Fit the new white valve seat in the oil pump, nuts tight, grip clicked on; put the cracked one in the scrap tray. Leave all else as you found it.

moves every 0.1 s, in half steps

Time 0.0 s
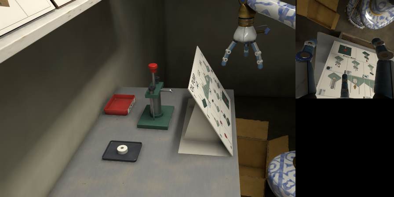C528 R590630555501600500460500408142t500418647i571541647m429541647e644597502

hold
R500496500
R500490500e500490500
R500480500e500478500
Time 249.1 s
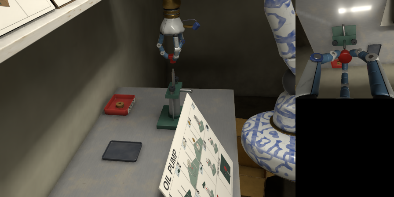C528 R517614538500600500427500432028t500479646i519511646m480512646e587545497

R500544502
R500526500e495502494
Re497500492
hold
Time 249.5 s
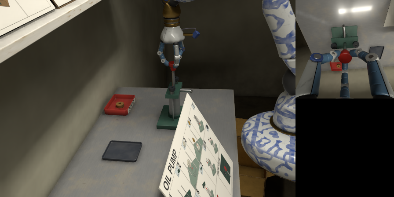C528 R517620538500600500427500432028t500479646i519511646m480512646e586545496

hold
hold
R500508500
R500516500
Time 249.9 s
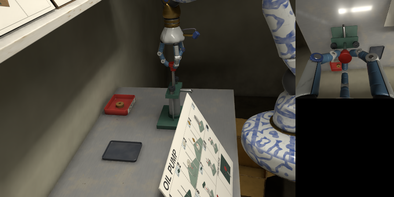C528 R517621538500600500427500432028t500479646i519511646m480512646e586545496

R500520500
R500520500
R500522500
R500528500500500500500t500524487i469484479
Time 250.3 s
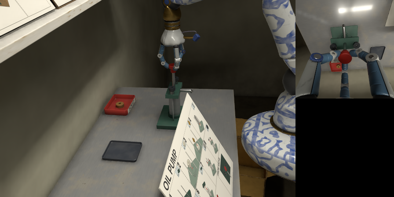C528 R517623538500600500427500432028t500479645i519511645m480512645e585545497

R500528500t500525486i469482478m532482478
Rt500526485i468481477m533481476
Rt500528484i466480475m535479474
R498526500t500530482i463478472m537478471
R498524500t500532479i461477467m540476467
R498510500
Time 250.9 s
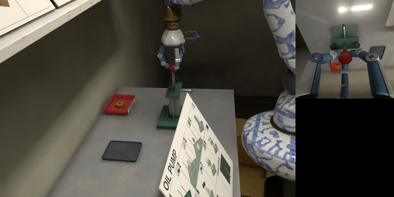C528 R517623538499600501427500432027t500480645i519511645m480512645e586545496

R498494500i461477468
R500478500
R502462500
R502456500
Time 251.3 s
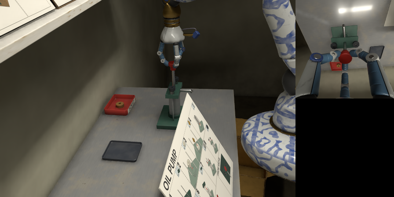C528 R517619538500600500427500432027t500480645i519511645m480512645e586545496

R500462500
R500476500t500531480i462478468m539477468
hold
hold
